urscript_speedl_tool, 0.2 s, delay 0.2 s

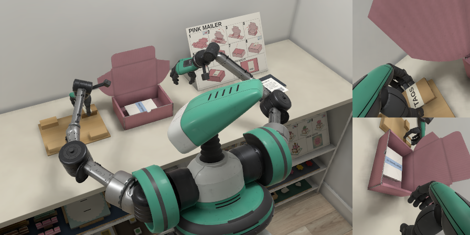R 51 948 1308, 2 94 34, -100 0 6, 44, tips 15 17 124, 21 76 125, 4 76 125, -13 77 121, -27 79 109. L -374 1053 1241, 0 100 0, 43 0 -90, 44, tips 16 -14 125, 21 -73 126, 4 -73 126, -13 -72 122, -28 -74 109. Base. Camera 1890, 1 66 75, 100 -2 0

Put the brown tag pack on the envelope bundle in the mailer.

speedl(in_tool([0.000, 0.000, 0.000, 0.00, 0.00, 0.00]), a=5) # right
rq_move(138) # right
set_thumb([0.000, 0.000, 0.000]) # right
set_index([0.000, 0.000, 0.000]) # right
set_middle([0.000, 0.000, 0.000]) # right
set_ring([0.000, 0.000, 0.000]) # right
set_little([0.000, 0.000, 0.000]) # right
speedl(in_tool([0.000, 0.005, -0.037, 0.00, 0.00, 0.00]), a=5) # left
rq_move(180) # left
set_thumb([0.002, -0.037, -0.007]) # left
set_index([-0.003, 0.019, -0.002]) # left
set_middle([0.000, 0.018, -0.003]) # left
set_ring([0.000, 0.000, 0.000]) # left
set_little([0.000, 0.000, 0.000]) # left
set_base([0.000, 0.000, 0.00])
